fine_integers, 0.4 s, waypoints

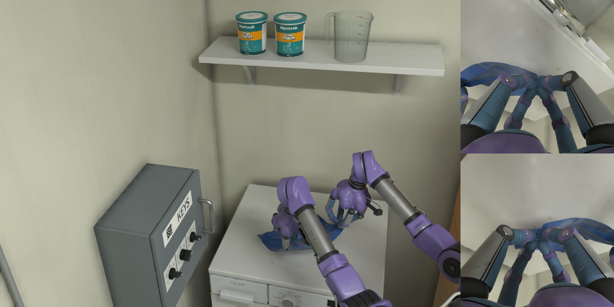R 752 -90 968, 23 12 -97, 51 83 23, 7, tips 0 -14 176, 12 1 175, 0 12 175, -10 -1 174. L 749 116 973, 23 -15 -96, -55 80 -25, 7, tips 0 14 176, 12 -1 175, 0 -12 175, -10 1 175. Camera -308 838 2087, 77 -37 -51, -46 -88 -6
75173,-8998,96830,8138,28286,2719,694,0,-1419,17636,1219,108,17520,-24,1235,17475,-999,-68,17381,74921,11551,97300,-8969,28107,-3133,666,0,1438,17611,1193,-61,17513,49,-1187,17519,-973,53,17460

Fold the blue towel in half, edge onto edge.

74995,-9303,102864,7931,27602,3518,0,0,-1097,17457,743,4,17275,-15,929,17328,-783,25,17245,74759,12255,103531,-8682,27462,-4162,0,0,740,17263,242,43,16963,-49,-137,16968,-117,-47,16962
